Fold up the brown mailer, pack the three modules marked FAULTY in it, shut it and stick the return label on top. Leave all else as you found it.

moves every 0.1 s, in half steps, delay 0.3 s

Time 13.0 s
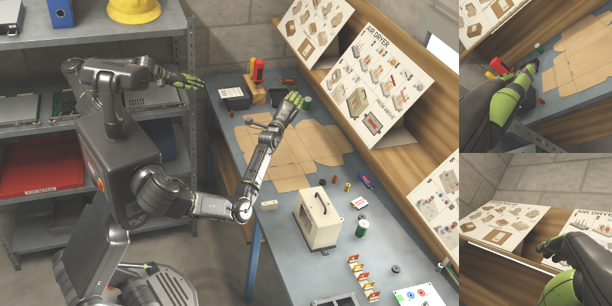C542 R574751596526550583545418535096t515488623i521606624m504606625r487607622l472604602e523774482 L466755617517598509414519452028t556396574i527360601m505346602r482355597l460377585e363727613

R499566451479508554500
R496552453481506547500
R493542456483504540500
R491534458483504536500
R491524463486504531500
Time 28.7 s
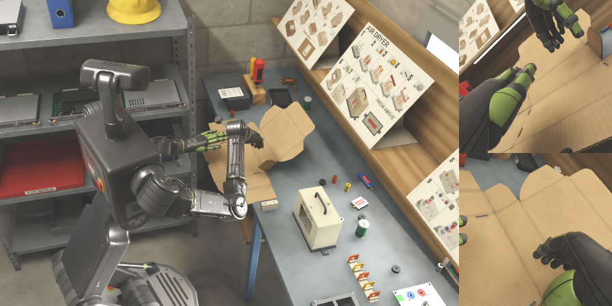C542 R535791580499600505560496580080t515499625i521594626m504594625r488595622l473595607e519775487 L497808593558577525429563469029t555396574i527357597m505347602r483358602l461377585e379789588

R500510517497464499500 L491490499
R499514515497464499500
R499522509497464499500
R499530504497462499500
R498538501500464500500
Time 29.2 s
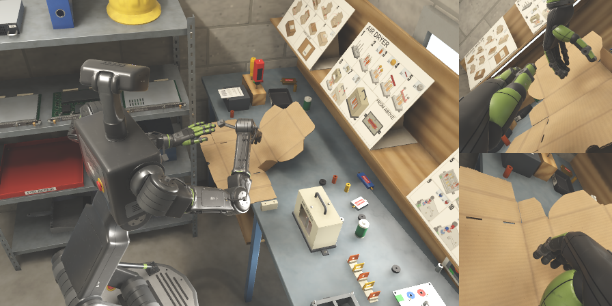C542 R535794586499600501529499596080t515499625i521594626m504594625r488595622l473595607e521771490 L487800593566571526435571473029t555396574i527357597m505347602r483358602l461377585e365782587

R499542498500464500500
R499546496500464500500
R499544496502466499500
R499542496502474499500
R501538496500484500500
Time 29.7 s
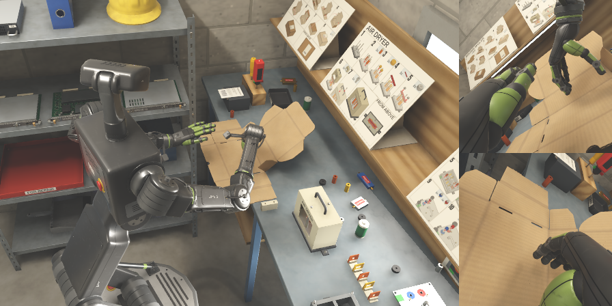C542 R535804587500600499494501600080t515499625i521594626m504594625r488595622l473595607e521770491 L487800593566571527435571473029t555396574i527357597m505347602r483358602l461377585e365782587

R501536497
R499528498
R500528494
Ri500501499m500503501 L502500499
Rm500504501
